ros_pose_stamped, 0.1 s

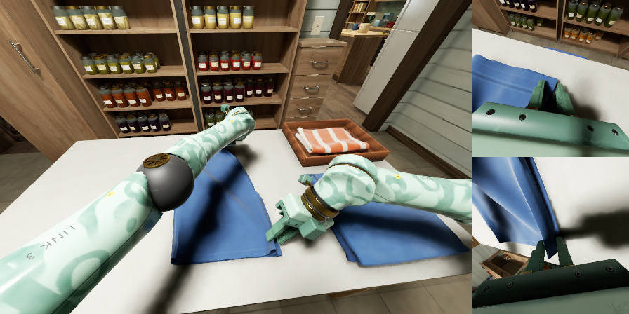R 340 -120 35, -12 53 -84, -8 -85 -53, 24. L 746 -8 32, 61 26 -75, 17 -97 -20, 24. Base. Head -6 43. Camera 203 -8 436, 73 -7 -68, -10 -100 0
right_pose: {position: {x: 0.3400, y: -0.1199, z: 0.0353}, orientation: {x: -0.959, y: 0.021, z: 0.066, w: 0.276}}
right_gripper: {position: 0.0235}
left_pose: {position: {x: 0.7457, y: -0.0082, z: 0.0315}, orientation: {x: -0.933, y: -0.048, z: -0.335, w: 0.123}}
left_gripper: {position: 0.0239}
base: {forward: 0.0000, left: 0.0000, turn_left: 0.000}
head: {pan: -0.100, tilt: 0.749}

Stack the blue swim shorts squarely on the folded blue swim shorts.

right_pose: {position: {x: 0.3405, y: -0.1201, z: 0.0368}, orientation: {x: -0.959, y: 0.021, z: 0.066, w: 0.276}}
left_pose: {position: {x: 0.7453, y: -0.0083, z: 0.0338}, orientation: {x: -0.933, y: -0.049, z: -0.335, w: 0.123}}
base: {forward: 0.0000, left: -0.0001, turn_left: 0.000}
head: {pan: -0.099, tilt: 0.748}
